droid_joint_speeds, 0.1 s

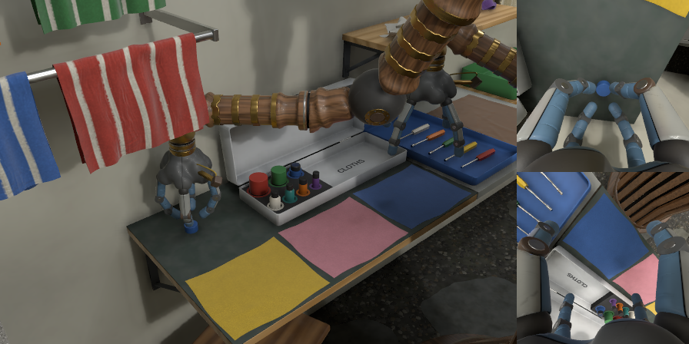R joints -20 -9 -8 124 -1 -115 -63, 401 -64 951, 0 0 -100, 0 100 0, 195, tips 0 -110 179, 109 0 179, 0 109 179, -109 0 179. L joints -14 29 61 74 -22 -87 -79, 648 491 835, 6 0 -100, -82 58 -5, 41, tips 0 31 179, 31 0 179, 0 -30 179, -31 0 179. Torso joints 567. Base. Camera -261 929 1541, 70 -50 -52, -60 -80 -5

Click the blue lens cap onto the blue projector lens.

[0.00, 0.00, 0.00, 0.00, 0.00, 0.00, 0.00, 0.00, 0.000, 0.000, 0.000, 0.000, 0.000, 0.000, 0.000, 0.000, 0.000, 0.000, 0.000, 0.000, 0.03, 0.01, -0.01, -0.09, -0.01, 0.07, 0.01, 0.79, 0.000, 0.000, 0.000, 0.000, 0.000, 0.000, 0.000, 0.000, 0.000, 0.000, 0.000, 0.000, -0.001, 0.000, 0.000, 0.00]
